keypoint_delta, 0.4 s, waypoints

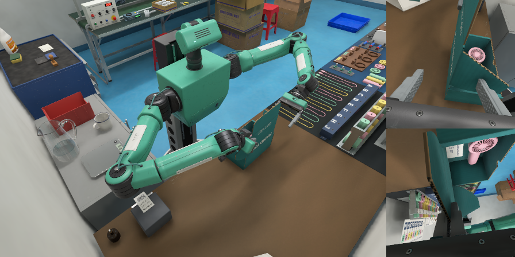R 213 727 627, 62 58 54, -66 1 75, 2. L 375 750 764, -61 58 -55, -67 0 74, 90. Base. Camera 931, -4 72 69, 100 5 0

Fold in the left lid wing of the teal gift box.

R500500500498501502504501495 L465501461517499488465500531 B500500500
